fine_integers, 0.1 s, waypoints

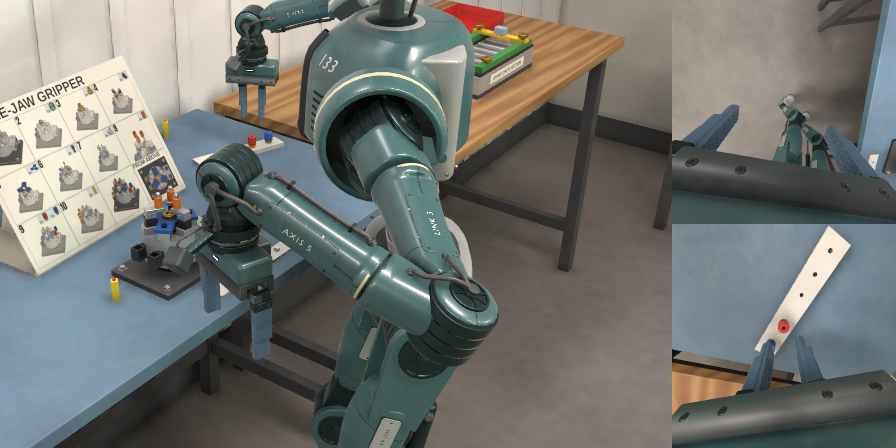R 287 -620 94, 0 0 -100, 99 -14 0, 28. L 232 420 238, -1 -1 -100, 58 -82 0, 110. Base. Camera 128 1432 945, -2 -87 -48, -100 0 3
28727,-61992,9396,23664,20607,51,2817,23169,41976,23798,29927,9499,-187,11000,0,0,0

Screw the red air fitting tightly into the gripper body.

28727,-61992,9196,23611,20621,48,2817,23164,41976,23700,29927,9498,-187,11000,4,9,0
